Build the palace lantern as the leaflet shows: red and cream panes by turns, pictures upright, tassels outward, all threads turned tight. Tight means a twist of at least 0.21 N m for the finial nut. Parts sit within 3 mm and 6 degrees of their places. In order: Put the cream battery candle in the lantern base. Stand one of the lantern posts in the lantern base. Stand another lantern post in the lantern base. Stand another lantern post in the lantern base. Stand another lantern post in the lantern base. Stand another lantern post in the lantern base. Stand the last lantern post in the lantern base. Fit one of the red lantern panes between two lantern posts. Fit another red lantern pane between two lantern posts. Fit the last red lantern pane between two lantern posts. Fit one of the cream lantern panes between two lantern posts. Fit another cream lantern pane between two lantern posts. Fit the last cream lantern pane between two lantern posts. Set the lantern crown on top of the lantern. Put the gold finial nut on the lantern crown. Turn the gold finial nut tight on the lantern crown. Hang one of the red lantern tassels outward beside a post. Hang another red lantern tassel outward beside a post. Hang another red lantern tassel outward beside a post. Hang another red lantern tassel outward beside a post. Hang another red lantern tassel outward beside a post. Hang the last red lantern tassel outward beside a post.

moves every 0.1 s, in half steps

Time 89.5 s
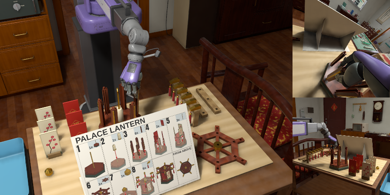C541 R490714506506600505463507407009t516537623i523566622m505557618r492531578l482532570e484661553

R498510502
R498510502
R498510500
R498510500
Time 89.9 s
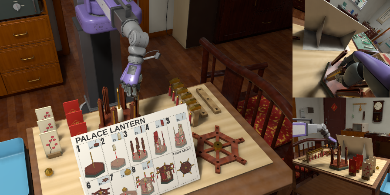C541 R490716506506600505463507407009t516537623i523566622m505557618r492531578l482532570e484663553

R498506500
R498504502
hold
hold
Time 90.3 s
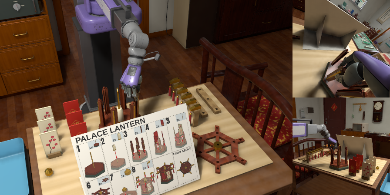C541 R490717506506600505463507407009t516537623i523566622m505557618r492531578l482532570e484664553

R498498500
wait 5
R500498502t499504499i500496499m500497499
Rt501500500i500501500m500501500
Rt500499500
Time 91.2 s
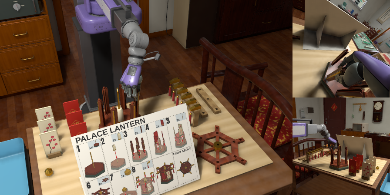C541 R490717506506600505463507407011t516536624i523566622m505557618r492531578l482532570e484664553

R498498500i500501500
Rt500500499i500501500m500501500
R498494500t500499499i500501500m500501500
R498480502t500498499i500502500m500502500
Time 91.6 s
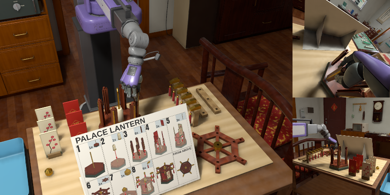C541 R490717505506600505463507407013t516535623i523568622m505559618r492531578l482532570e484664553

R498460502t500498500
R498440502t499497500i500503501m500504502
R496426502500498500500t499495500i500504501m501505503
R480426505500494500500t499495500i501503501m501506504
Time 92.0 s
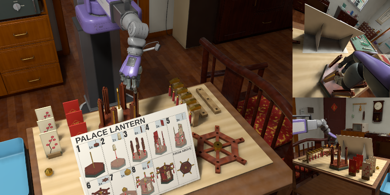C541 R489704506506600505464507407022t516531623i523572623m505564620r492531578l482532570e483655554

R455434509500488500500t499496499
R421452510500476500500
R393470508500464502500i500499500
R373492503498456502500i500498500
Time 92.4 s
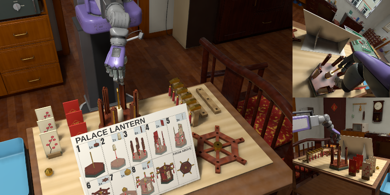C541 R472696507505600506483507402026t515528622i524572623m506566622r492531578l482532570e468647556

R370510499498454502500i500497500
R372524497498454502500i500497500
R374532495498452504500i500497500
R374540493498452504500i500497500
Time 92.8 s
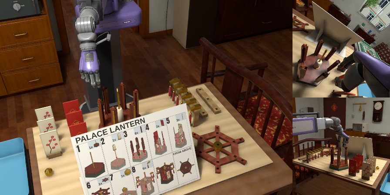C541 R446701506502600505516505401025t515528622i524569623m506566622r492531578l482532570e441650556

R378544491498454502500i500497500
R390546490498458502500
R408542491498464502500
R428538493498470502500
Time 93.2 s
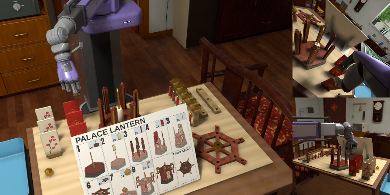C541 R427709504500600504541504409023t515528622i524566623m506566622r492531578l482532570e417658551

R448534496498478502500
R470530498500488502500
R486526499
R498516500
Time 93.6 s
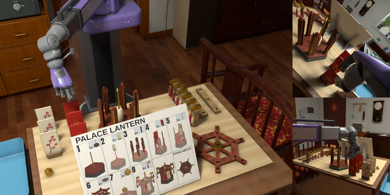C541 R419716503499600504550504414023t515528622i524566623m506566622r492531578l482532570e409664548

hold
hold
R500498502
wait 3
R502500500
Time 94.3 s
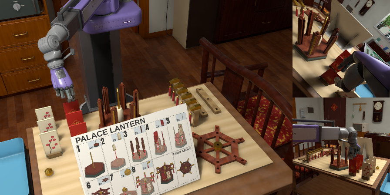C541 R419717503499600504550504413023t515528622i524566623m506566622r492531578l482532570e409664548

hold
hold
hold
R500516500498498500500
R500532500
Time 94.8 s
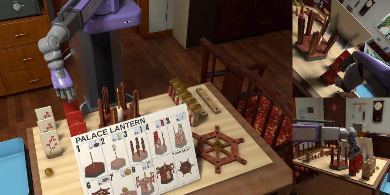C541 R420718503499600503550504414023t515528622i524566623m506566622r492531578l482532570e409665548

R500540500
R500536502500498500500
R500522502
hold
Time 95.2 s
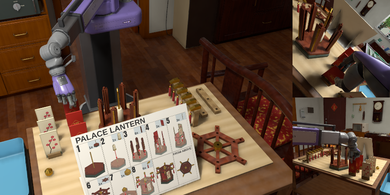C541 R420725503499600503551503414023t515528622i524566623m506566622r492531578l482532570e409671548

hold
R500498500
Rt501507501i498497500m498497501
Rt501509500i498492498m498496500
Rt501509500m498496500
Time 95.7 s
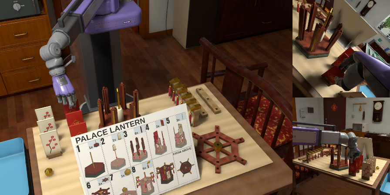C541 R420725503499600503551503414016t516533622i522564623m504564623r492531578l482532570e409671548

Rt501511498i499492498m499494498
Ri499493498m500494499
Rm500494499
Rt501507499i499493498m501495499
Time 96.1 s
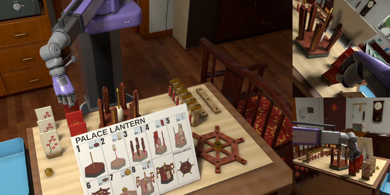C541 R420725503499600503551503414002t516540622i521557621m504558622r492531578l482532570e409671548

Rt501510497i500493497m501494498
Rt501513496m501494498
Rt501513495m500494497
Rt500514494m500493496
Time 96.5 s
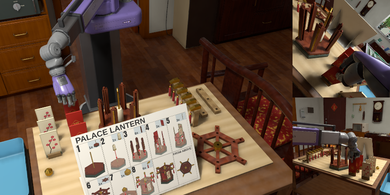C541 R420725503499600503551503414000t517542622i522557621m505555621r492531578l482532570e409671548

Rt500513494
hold
R500498502
R500488502
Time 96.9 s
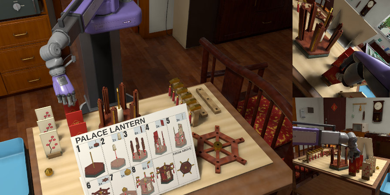C541 R420725503499600503551503414000t517542622i522557621m504554621r492531578l482532570e409671548

R500476502
R500470500
R500468500
R502454502
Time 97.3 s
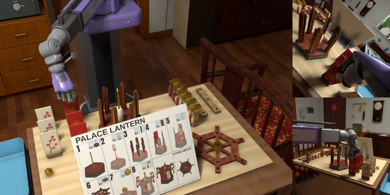C541 R420720503499600503551503414000t517542622i522557621m504554620r492531578l482532570e409667548

R506432502
R520406501
R538388499500500502500
R557382492
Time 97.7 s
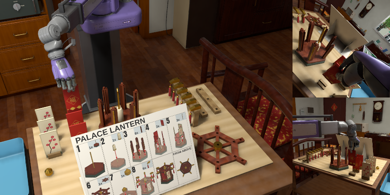C541 R423705503498600503551503414000t517542622i522557621m504554620r492531578l482532570e413652548

R571388485500498502500
R584400478500498502500
R596410471498498502500
R609424464498500502500
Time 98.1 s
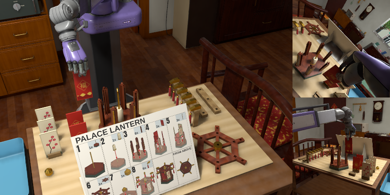C541 R438683500496600503552504415000t517542622i522557621m504554620r492531578l482532570e427635544

R613438460498500504500
R617452458498498504500
R617464456
R607482460498498502500
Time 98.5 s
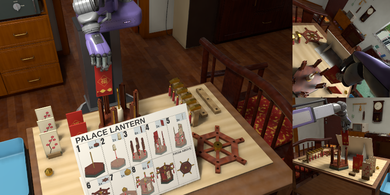C541 R461672491493600501552505415000t517542622i522557621m504554620r492531578l482532570e448625535

R591494464
R568506473498498502500
R548512479
R527520490
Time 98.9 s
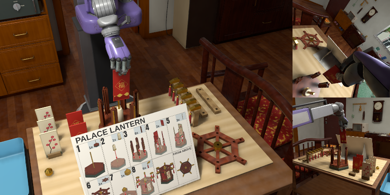C541 R479671484491600501553506416000t517542622i522557621m504554620r492531578l482532570e462626529

R508524499
R498516502
hold
hold
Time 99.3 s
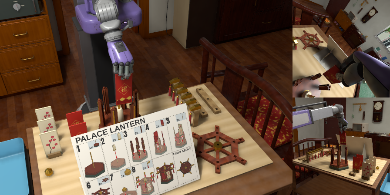C541 R481675483491600500553505416000t517542622i522557621m504554620r492531578l482532570e463629528

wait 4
R498498502
hold
hold
R498500502502502502500
R498500502504502504500
R500502502506502504500
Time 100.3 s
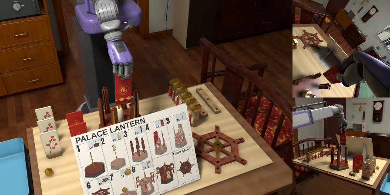C541 R481675483490600501553506415000t517542622i522557621m504554620r492531578l482532570e463629528

R502502502506502504500
R502506500506502504500
R500508502
R498508502
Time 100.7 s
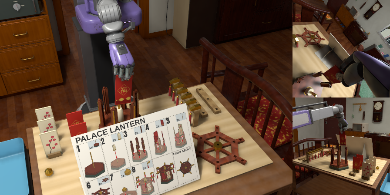C541 R481677483487599506551511415000t517542622i522557621m504554620r492531578l482532570e465629526

R498508502
R498508502
R500508502
R500506502
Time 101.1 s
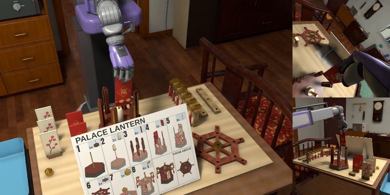C541 R481679483487599505551511415000t517542622i522557621m504554620r492531578l482532570e465631526

R502504502
R502504504
R502506504
R498506502500500498500
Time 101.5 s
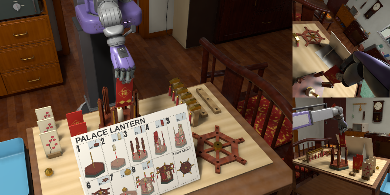C541 R481681483487599505551511415000t517542622i522557621m504554620r492531578l482532570e466632527

R492506497500500496500
R488506497502500494500
R488506497503500492500
R488504499503500492500
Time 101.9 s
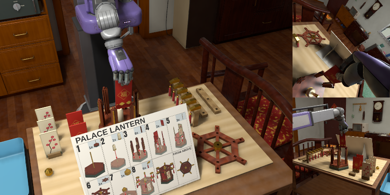C541 R480682483490599507552511415000t517542622i522557621m504554620r492531578l482532570e463634525

R488504499503500492500
R490506497503500492500
R490506497502500494500
hold
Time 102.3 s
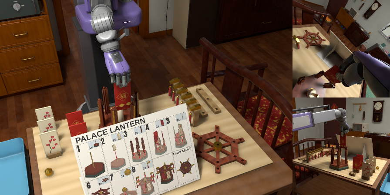C541 R478684482496600509552510415000t517542622i522557621m504554620r492531578l482532570e459635524

R496500502500500498500
hold
hold
R498518502
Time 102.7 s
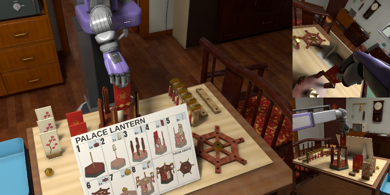C541 R478684482497600509552509415000t517542622i522557621m504554620r492531578l482532570e458635524

R498540502
R498562502
R500568502
R500574502
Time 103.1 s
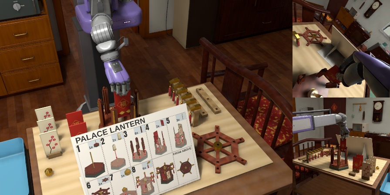C541 R478695482496600509552509415000t517542622i522557621m504554620r492531578l482532570e458645524

R500574500
R498570502
R498562502
R498548502
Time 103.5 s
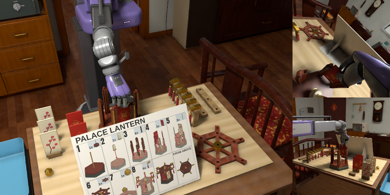C541 R478709482497600509552509415000t517542622i522557621m504554620r492531578l482532570e458658524

R498530502
R500514502
hold
hold
